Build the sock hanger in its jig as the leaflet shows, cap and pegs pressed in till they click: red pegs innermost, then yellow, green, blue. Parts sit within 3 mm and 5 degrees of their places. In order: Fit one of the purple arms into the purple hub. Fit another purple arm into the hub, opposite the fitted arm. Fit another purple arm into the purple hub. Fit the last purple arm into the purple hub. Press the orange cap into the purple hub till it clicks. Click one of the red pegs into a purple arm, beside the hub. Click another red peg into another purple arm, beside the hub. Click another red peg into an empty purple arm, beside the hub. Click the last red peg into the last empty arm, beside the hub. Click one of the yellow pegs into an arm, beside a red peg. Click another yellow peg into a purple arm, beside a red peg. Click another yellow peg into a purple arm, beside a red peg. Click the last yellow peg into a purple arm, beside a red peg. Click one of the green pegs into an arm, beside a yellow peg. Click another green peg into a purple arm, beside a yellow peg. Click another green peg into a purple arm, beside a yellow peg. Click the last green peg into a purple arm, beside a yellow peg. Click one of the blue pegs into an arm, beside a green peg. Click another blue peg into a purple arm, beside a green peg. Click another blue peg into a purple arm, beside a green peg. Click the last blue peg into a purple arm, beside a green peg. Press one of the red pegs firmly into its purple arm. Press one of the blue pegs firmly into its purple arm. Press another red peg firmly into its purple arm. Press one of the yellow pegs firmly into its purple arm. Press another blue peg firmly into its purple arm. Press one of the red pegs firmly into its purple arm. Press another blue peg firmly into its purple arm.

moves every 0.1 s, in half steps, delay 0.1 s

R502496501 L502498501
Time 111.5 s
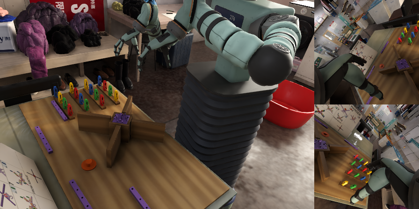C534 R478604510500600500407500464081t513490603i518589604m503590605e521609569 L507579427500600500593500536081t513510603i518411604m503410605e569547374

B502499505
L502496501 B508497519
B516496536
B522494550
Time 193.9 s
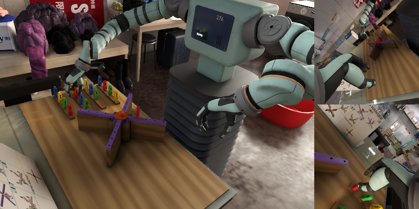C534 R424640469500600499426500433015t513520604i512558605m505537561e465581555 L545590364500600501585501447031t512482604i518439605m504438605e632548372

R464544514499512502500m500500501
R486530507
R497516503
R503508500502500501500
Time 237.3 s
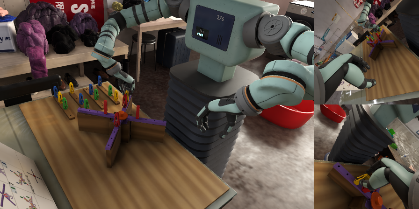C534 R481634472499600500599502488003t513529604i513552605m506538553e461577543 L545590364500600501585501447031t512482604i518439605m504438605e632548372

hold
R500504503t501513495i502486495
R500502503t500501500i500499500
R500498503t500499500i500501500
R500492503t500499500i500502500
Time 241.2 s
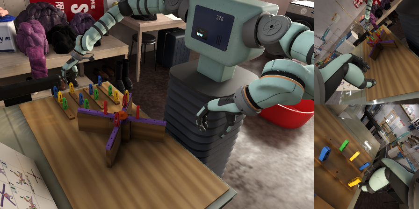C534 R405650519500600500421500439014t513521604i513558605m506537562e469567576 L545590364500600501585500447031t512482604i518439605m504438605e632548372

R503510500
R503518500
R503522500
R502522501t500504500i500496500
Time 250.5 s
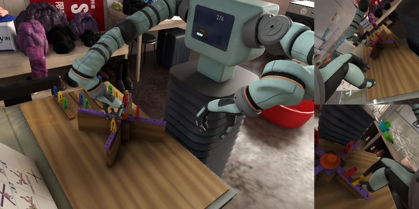C534 R474629421496600502599504485009t513524604i513555605m506537553e477571487 L545590364500600501585501447031t512482604i518439605m504438605e632547372

R458446546498536499500m499500505e440488578
R439458561500552497500m499500505e441490602
R434476570500560497500t500499501m500500504e448494606
R434490570500560497500m500499503
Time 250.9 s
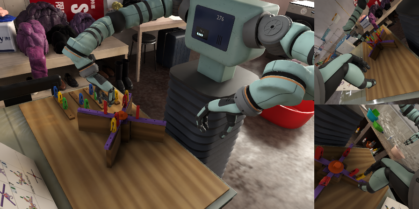C534 R464619431497600502589504455014t513521604i513558605m505537560e464567505 L545590364500600501585501447031t512482604i518439605m504438605e632547372

R434496567498558499500m500500502
R434500567498558499500
R434506567498560499500
R434510567498560499500
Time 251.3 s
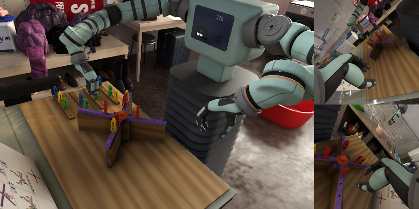C534 R449619446499600503560503420015t512520605i513558605m505537562e458567528 L545590364500600501585501447031t512482604i518439605m504438605e632548372

R434514567498558499500
R434516567500558500500
R435518566499558502500
R435522566499558502500e507486553
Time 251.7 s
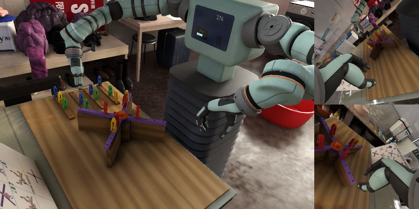C534 R434623461501600502518502402015t512520605i513558605m505537562e458566545 L545590364500600501585501447031t512482604i518439605m504438605e632548372

R434524567499560502500
R435528566499560502500
R437532567499558502500
R435534566500558503500
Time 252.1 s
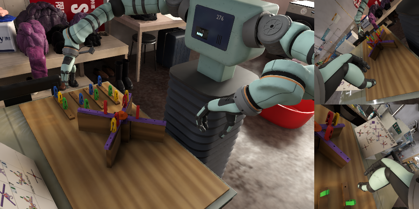C534 R419629475501600501472501404015t512520605i513558605m505537562e460563556 L545590364500600501585501447031t512482604i518439605m504438605e632548372

R435542566502558501500
R437546564499558502500
R442554558500554503500
R453556549502544501500
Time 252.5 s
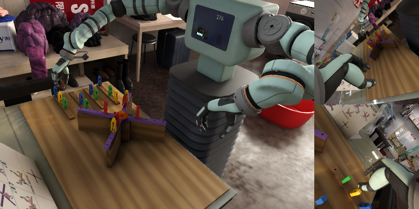C534 R404639490501600500433500426015t512520605i513558605m505537562e461565560 L545590364500600501585501447031t512482604i518439605m504438605e632548372

R470546532502528501500
R487532515500514503500
R496518505
R502508501502502501500
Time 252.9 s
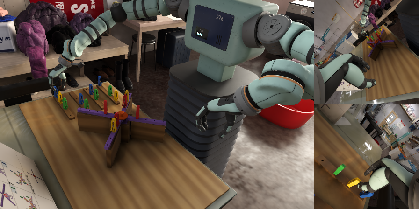C534 R398649495500600499421500439015t512520605i513558605m505537562e462570557 L544590364500600501585500447031t512482604i518439605m504438605e632548372

R502502501
R502500501
hold
hold
hold
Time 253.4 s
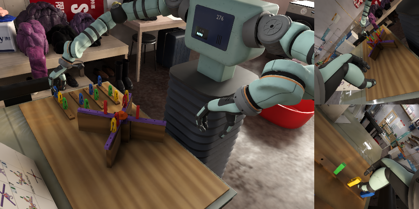C534 R398650496500600500420500440015t512520605i513558605m505537562e462572557 L545590364500600501585500447031t512482604i518439605m504438605e632548372

hold
R504496498
hold
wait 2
R504506498
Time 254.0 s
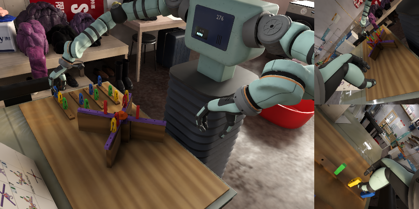C534 R398650495500600500420500440015t512520605i513558605m505537562e462572557 L545590364500600501585500447031t512482604i518439605m504438605e632548372

R505516497
R504520498
R502522501t500504500i500497500
R502518501t500506500i500495500
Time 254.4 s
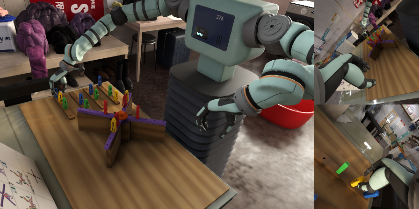C534 R399654495500600500420500440015t512520605i513558605m505537562e462574555 L545590364500600501585500447031t512482604i518439605m504438605e632548372

R502512501t500506500i500495500
R502506501t500506500i500494500
R502502501t500506500i500494500
Rt500503499i500497499
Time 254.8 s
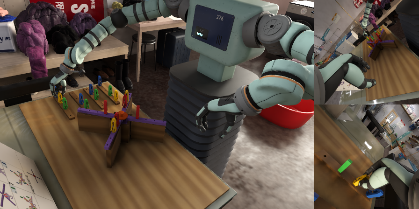C534 R399657495500600500420500440006t513526605i513553606m505537562e463576554 L545590364500600501585501447031t512482604i518439605m504438605e632548372

Rt501507498i501494498m500500499
Rt501511496i502490496m500500497
Rt501512496i502489496
R502496501t501511497i501490497m500500497
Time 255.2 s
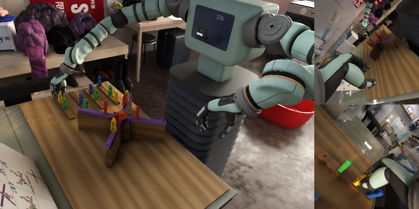C534 R399657495500600500420500440005t513527605i513552605m505537560e463576553 L545590364500600501585501447031t512482604i518439605m504438605e632548372

R503488503t501509497i501492497m500500497
R504474501i501492498
R508454497500498500500t501508498m500500497
R515438492500494500500i501493498
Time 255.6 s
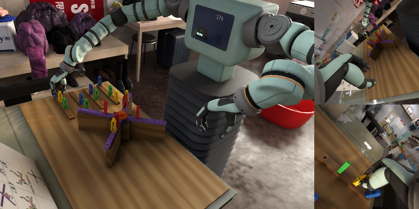C534 R399653494500600500420500439005t513527604i513553605m505537557e463575555 L544590364500600501585500447031t512482604i518439605m504438605e632548372

R530428478500488500500m500500498e492454522
R546424465500484500500m500500498
R558432457498478499500t500507498
R564442450498474499500
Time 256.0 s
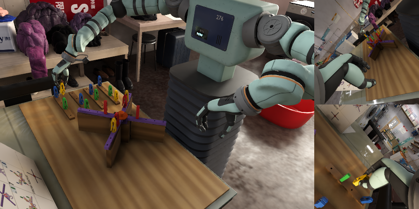C534 R407638488499600500427499432005t513527605i513553605m505537554e461565560 L545590364500600501585500447031t512482604i518439605m504438605e632548372

R568450445498474499500
R574458442500472500500
R577464442500472500500t501507498
R577470442498472499500i501494498
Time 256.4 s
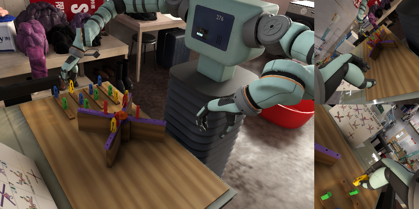C534 R422628476498600500443499418005t512527605i513552605m506537554e461561561 L545590364500600501585500447031t512482604i518439605m504438605e632548372

R576476439498470499500
R578482438498470499500
R579488439498470499500
R578496440498470499500
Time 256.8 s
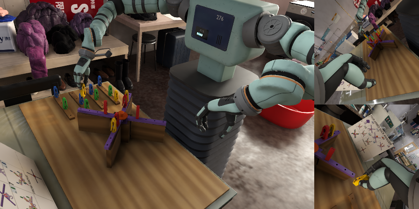C534 R439624462499600499462498407005t513527605i513553605m506537554e459561556 L545590364500600501585500447031t512482604i518439605m504438605e632548372

R569508448500474500500
R558518457500478500500
R536520473498486499500
R516516490498494499500
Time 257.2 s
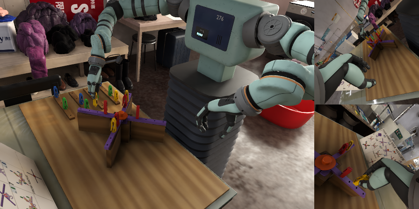C534 R453627451499600499480499402005t513527605i513553605m506537554e458565547 L545590364500600501585501447031t512482604i518439605m504438605e632548372

R506510500
R503504503
hold
R500500503
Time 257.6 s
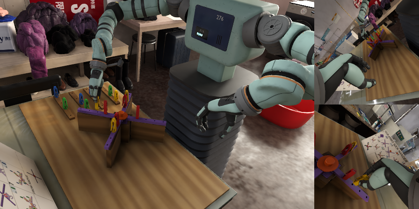C534 R454629450499600498481498402005t513527605i513553605m506537554e458568545 L545590364500600501585501447031t512482604i518439605m504438605e632548372

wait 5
R500496503
hold
hold
R499502504
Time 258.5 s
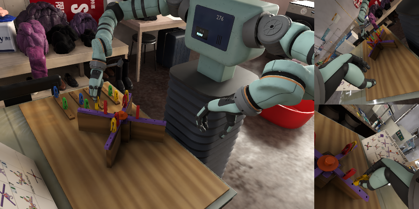C534 R454629450499600498481498402005t513527605i513553605m506537554e458568546 L545590364500600501585501447031t512482604i518439605m504438605e632548372

R498506506
R499506504502500501500
R500504503
R502502501500500500500
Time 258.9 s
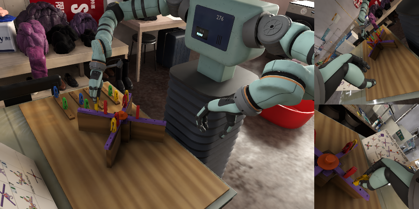C534 R453631451499600499482499402005t513527605i513553605m506537554e459568546 L545590364500600501585501447031t512482604i518439605m504438605e632548372

R502502501e498496496
hold
hold
R500500503
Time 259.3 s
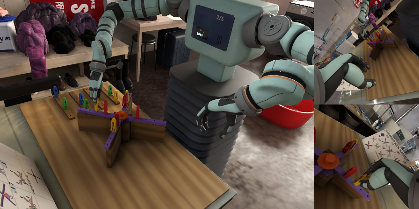C534 R453631451499600499482499402005t513527604i513553605m506537554e458568545 L545590364500600501585501447031t512482604i518439605m504438605e632548372

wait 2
R500494503
R500490503498500499500
R502490501
R503492503498500499500
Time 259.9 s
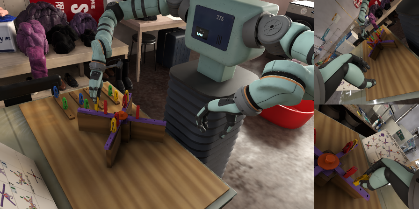C534 R453631451500600499482499402005t513527604i513553605m506537554e458567545 L545590364500600501585501447031t512482604i518439605m504438605e632548372

hold
R502496504498500499500
hold
hold
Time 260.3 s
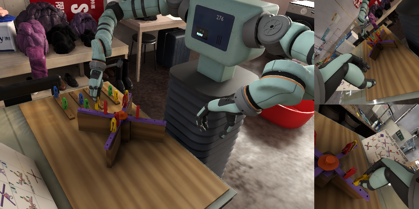C534 R454630451500600498481498402005t513527604i513553605m506537554e458567546 L545590364500600501585501447031t512482604i518439605m504438605e632548372

hold
R502500501500500503500
R502502501
R502502501502500501500
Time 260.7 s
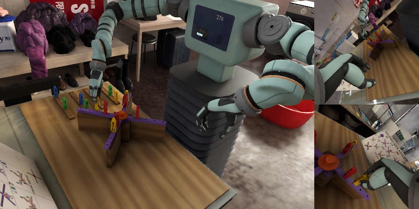C534 R454631451500600498482498402005t513527604i513553605m506537554e458567546 L545590364500600501585501447031t512482604i518439605m504438605e632548372

R502502501
R502502501
R500502503
hold
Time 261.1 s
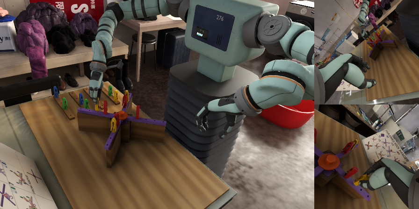C534 R454632451499600499482498402005t513527604i513553605m506537554e458568545 L545590364500600501585501447031t512482604i518439605m504438605e632548372

hold
hold
R500500503t501513496i502487496m500500501
R499502502501500498500t502522491i504478491
R499504502t503527488i505474488m500501500
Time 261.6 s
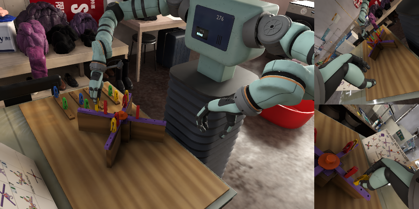C534 R454632451499600499482498402005t513528604i513553605m506537554e458568545 L545590364500600501585501447031t512482604i518439605m504438605e632548372

R502508501m500501499
R502512501t503526488
R500514503i505474488m500500499
R502516504
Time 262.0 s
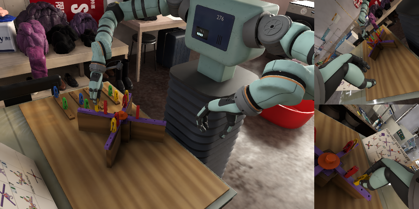C534 R453633451500600499481499402004t512529604i513552605m506538554e459569545 L545590364500600501585501447031t512482604i518439605m504438605e632548372

hold
hold
hold
hold
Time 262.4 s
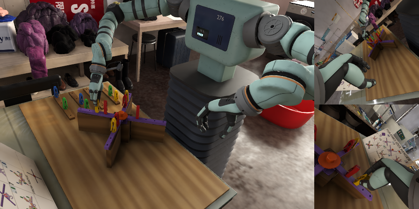C534 R454634451500600499482499402003t512529604i513552605m506538553e459569545 L545590364500600501585501447031t512482604i518439605m504438605e632548372

R499502502498496499500
R498498499498492499500
R498498496500490500500
R500498494500490500500t503520492i504480492
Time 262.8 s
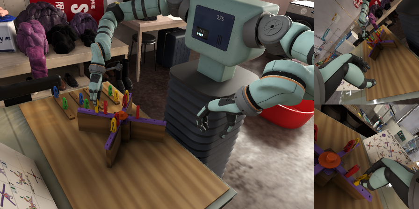C534 R453634450500600498484498401003t512529604i513552605m506538553e459569544 L545590364500600501585501447031t512482604i518439605m504438605e632548372

R501496496500494500500t501507498i501493498
Rt500499500i498500500
R503498503t501498500i493502500
R502498504t502498500i498502500
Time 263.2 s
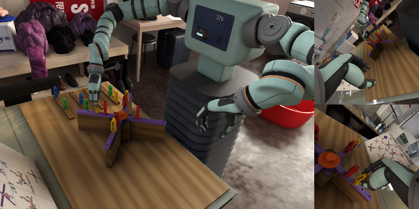C534 R453634449500600499489499401005t510528604i516553606m506538553e458568543 L545590364500600501585501447031t512482604i518439605m504438605e632548372

Rt502498500i499502500
Rt501494500i498505499m500500501
Rt501494500i498505499m500499505
Ri499503500m500500505
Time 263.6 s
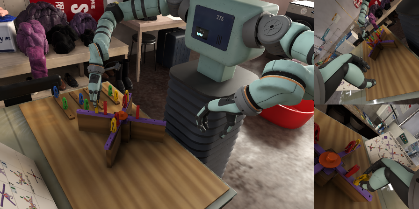C534 R453634449500600499489499401010t512524604i514556605m506538553e458568543 L545590364500600501585501447031t512482604i518439605m504438605e632548372

Rm500500505
Ri500499500m500500505
Ri500499500m500500502
R500492503m500500502
